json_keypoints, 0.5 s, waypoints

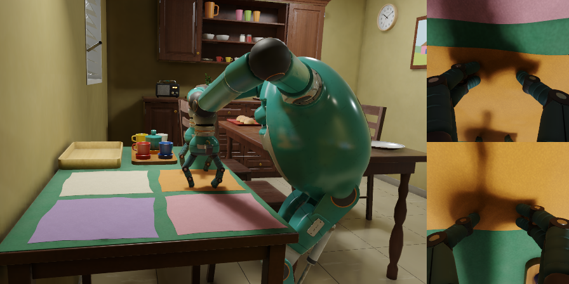R 389 123 797, 1 -1 -100, 98 21 1, 52, tips 0 -35 145, 12 34 146, -12 34 147. L 353 306 797, 0 0 -100, 98 20 0, 52, tips 0 36 145, 12 -34 146, -12 -34 146. Base. Camera 302 1339 1105, 2 -98 -17, -100 -3 4
{"right": {"points": [387.3, 124.0, 916.6, 353.8, 115.7, 796.2, 424.3, 130.9, 797.1], "thumb": [0.0, -35.2, 145.0], "index": [11.5, 33.7, 146.4], "middle": [-11.5, 34.4, 146.7]}, "left": {"points": [353.4, 305.7, 916.7, 388.2, 313.3, 796.5, 317.5, 298.8, 796.8], "thumb": [0.0, 35.6, 145.4], "index": [11.5, -33.7, 146.3], "middle": [-11.5, -33.7, 146.3]}, "base": [0.0, 0.0, 0.000]}

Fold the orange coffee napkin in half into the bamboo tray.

{"right": {"points": [387.0, 124.0, 914.8, 367.3, 118.6, 794.5, 410.6, 128.0, 795.2], "thumb": [0.0, -19.0, 142.2], "index": [11.5, 21.8, 144.2], "middle": [-11.5, 22.2, 144.7]}, "left": {"points": [353.6, 306.0, 914.5, 383.1, 312.4, 794.6, 324.6, 300.4, 794.4], "thumb": [0.0, 26.3, 144.3], "index": [11.5, -27.4, 146.2], "middle": [-11.5, -27.4, 146.2]}, "base": [0.0, 0.1, 0.000]}
